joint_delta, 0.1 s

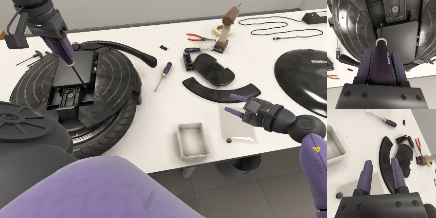R joints 42 18 -44 70 -88 50 -115, 435 39 173, 23 87 -43, 71 15 68, 30. L joints 41 105 -46 88 -78 83 -168, 238 474 288, 1 1 -100, -41 91 0, 32. Torso joints 421. Camera 91 42 571, 45 32 -84, 58 -82 0

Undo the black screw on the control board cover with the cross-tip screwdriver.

R502497499494500500498500 L517481476489489503633469
